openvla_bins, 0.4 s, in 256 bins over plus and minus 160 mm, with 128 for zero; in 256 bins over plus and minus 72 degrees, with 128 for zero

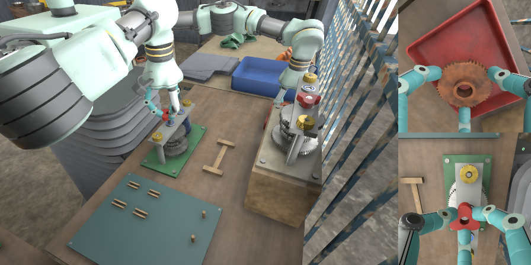R -85 -55 563, 1 76 65, -59 -52 62, 21, tips 0 -18 145, 16 9 146, -16 9 146. L 310 -91 746, 1 75 66, 90 28 -34, 68, tips 0 42 146, 36 -21 146, -36 -21 146. Base. Camera 494, -2 -75 -66

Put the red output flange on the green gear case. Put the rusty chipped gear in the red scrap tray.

128 128 138 128 128 128 11 128 128 128 128 128 128 128 128 128 128 128 128 128 128 128 95 128 128 128 128 128 128 128 128 128 128 128 128
